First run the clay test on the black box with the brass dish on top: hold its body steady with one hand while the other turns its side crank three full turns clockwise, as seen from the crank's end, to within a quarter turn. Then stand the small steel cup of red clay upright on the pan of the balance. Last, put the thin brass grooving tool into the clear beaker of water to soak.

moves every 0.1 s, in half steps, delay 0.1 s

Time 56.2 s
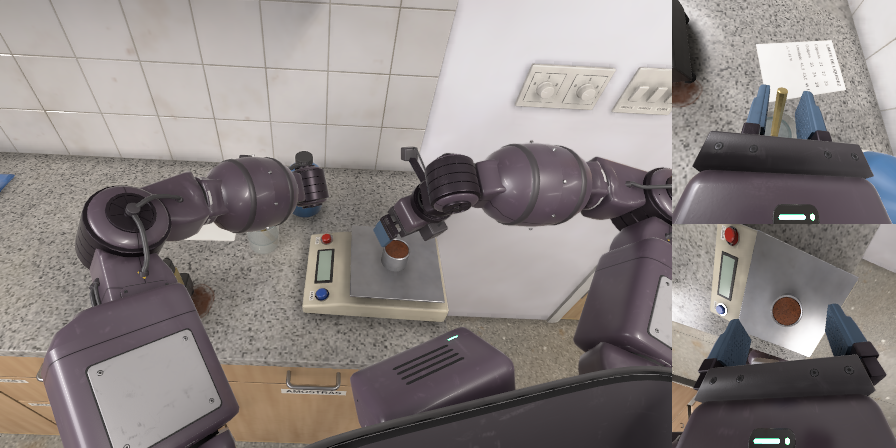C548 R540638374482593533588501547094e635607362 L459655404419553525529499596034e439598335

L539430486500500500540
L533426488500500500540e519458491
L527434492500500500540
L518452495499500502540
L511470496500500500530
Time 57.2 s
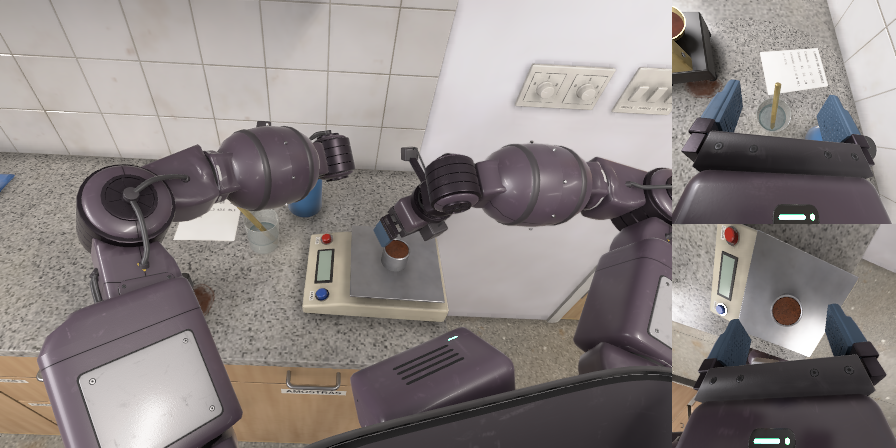C548 R540638374482593533588501547094e635607362 L468636401419553525530500596094e443589333

hold
hold
hold
hold
hold
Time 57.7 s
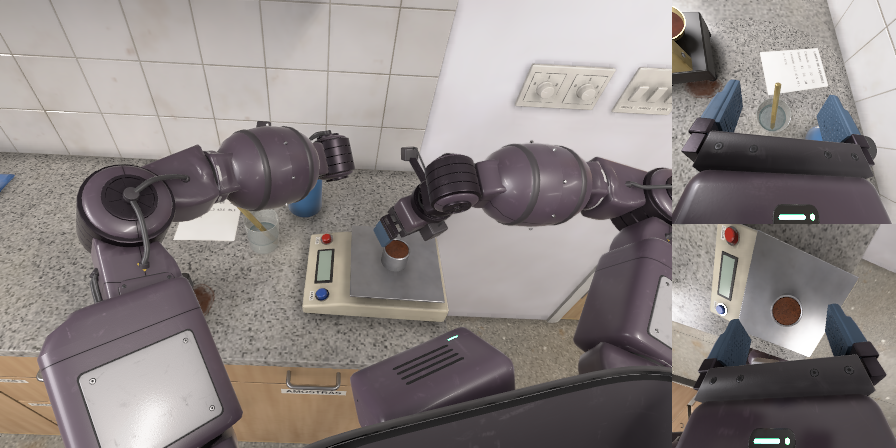C548 R540638374482593533588501547094e635607362 L468636401419553525530500596094e443589333

hold
hold
hold
hold
hold
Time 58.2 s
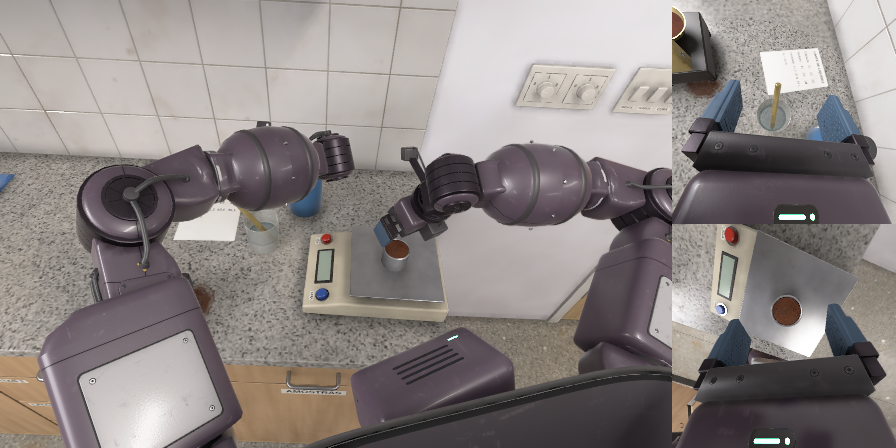C548 R540638374482593533588501547094e635607362 L468636401419553525530500596094e443589333

hold
hold
hold
hold
hold
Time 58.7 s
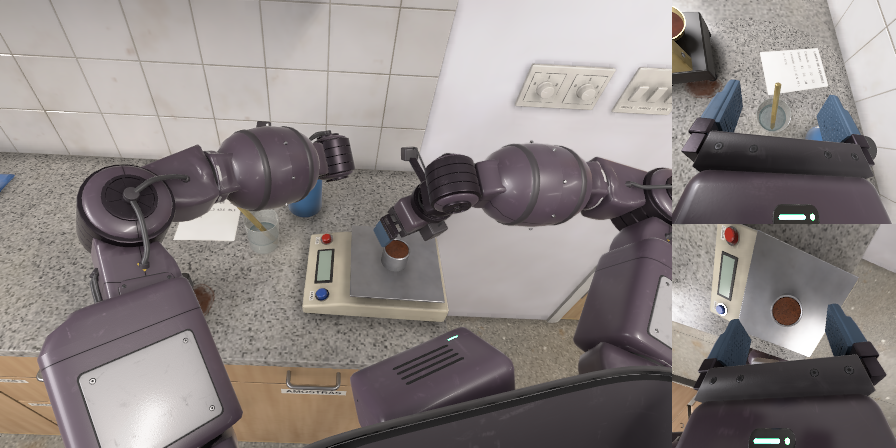C548 R540638374482593533588501547094e635607362 L468636401419553525530500596094e443589333

done
